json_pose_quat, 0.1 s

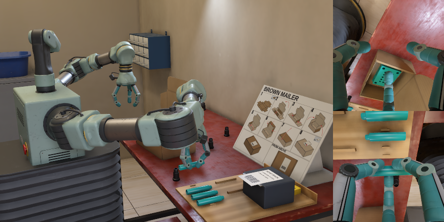R 412 -306 96, 1 0 -100, -79 62 0, 19, tips 0 -17 145, 14 7 145, -18 11 146. L 439 310 170, 0 0 -100, 55 83 0, 67, tips 0 41 144, 36 -20 144, -36 -20 144. Base. Camera -209 -1326 604, 44 86 -26, 88 -47 -3
{"right": {"position": [0.412, -0.306, 0.096], "rotation": [0.004, -0.439, 0.899, 0.001], "gripper": 0.019, "thumb": [0.000, -0.017, 0.145], "index": [0.014, 0.007, 0.145], "middle": [-0.018, 0.011, 0.146]}, "left": {"position": [0.439, 0.310, 0.170], "rotation": [0.000, 0.288, 0.958, 0.000], "gripper": 0.067, "thumb": [0.000, 0.041, 0.144], "index": [0.036, -0.020, 0.144], "middle": [-0.036, -0.020, 0.144]}, "base": [0.000, 0.000, 0.000]}

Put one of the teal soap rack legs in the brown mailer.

{"right": {"position": [0.411, -0.306, 0.119], "rotation": [0.002, -0.439, 0.898, 0.001], "gripper": 0.004, "thumb": [0.000, -0.012, 0.144], "index": [0.009, 0.009, 0.143], "middle": [-0.008, 0.002, 0.140]}, "left": {"position": [0.440, 0.310, 0.170]}}
